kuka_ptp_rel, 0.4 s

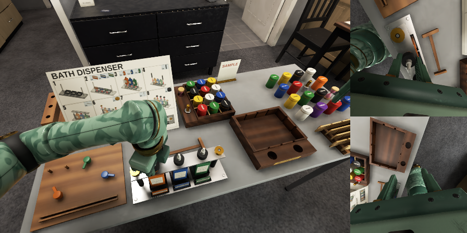R joints 132 78 -114 109 -121 118 -145, 416 -424 310, 1 1 -100, -71 -71 -1, 59. L joints 61 23 -72 123 115 -140 -147, 339 59 141, 0 0 -100, 94 -35 0, 31. Torso joints 312. Base. Head 0 51. Camera 152 0 592, 63 0 -78, 0 -100 0

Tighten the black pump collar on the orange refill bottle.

L: PTP_REL {A1 0.10, A2 -0.04, A3 -0.17, A4 0.10, A5 -0.10, A6 0.03, A7 0.22}
L: GRIP(45.9)
